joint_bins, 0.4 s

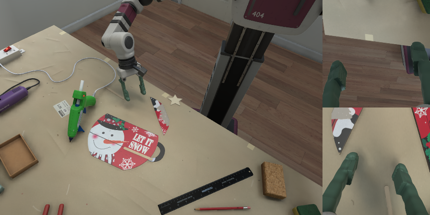R joints -20 63 87 -94 59 -63, 302 -418 53, 26 27 -93, 71 -71 -1, 55. L joints 47 42 49 -146 103 167, 532 383 157, 0 0 -100, 0 -100 0, 100. Torso joints 808. Camera 850 -210 710, -61 -11 -79, -25 97 6

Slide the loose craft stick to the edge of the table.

104 138 127 136 76 195 141 128 128 128 128 128 128 255 128
